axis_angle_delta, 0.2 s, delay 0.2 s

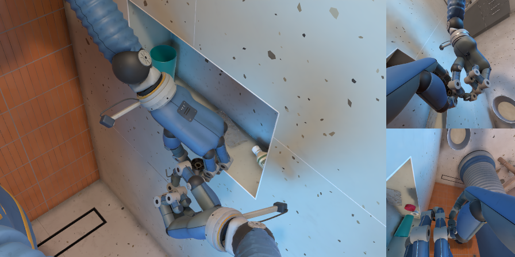R 502 -229 107, 22 97 9, -30 16 -94, 0, tips 29 60 176, 33 88 178, 11 71 102, -19 69 90. L 557 -255 114, 16 0 -99, -36 93 -6, 29, tips 27 -45 197, 41 -99 200, 11 -102 199, -19 -69 90. Camera 99 -708 998, 45 47 -76, 75 -66 4

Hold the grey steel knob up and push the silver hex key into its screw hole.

right position: 0.1 0.0 -0.2; gripper: 0.7; thumb: 0.0 -0.9 0.0; index: -0.2 1.0 0.0; middle: -0.1 0.0 1.2; ring: 0.0 -0.5 1.2
left position: 0.0 0.0 0.0; gripper: 1.4; thumb: 0.3 -2.5 -0.7; index: -0.2 1.2 -0.4; middle: 0.0 1.0 -0.4; ring: 0.0 0.0 0.0
